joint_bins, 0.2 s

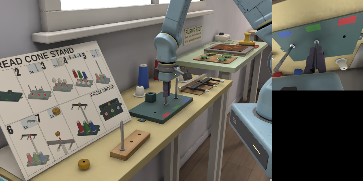R joints 29 34 -3 129 -1 21 -8, 393 -203 63, 0 0 -100, 54 84 0, 6. Torso joints 503. Camera 504 806 420, 0 -95 -32, -100 0 -1

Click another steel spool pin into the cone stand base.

128 130 128 128 129 126 128 1 128
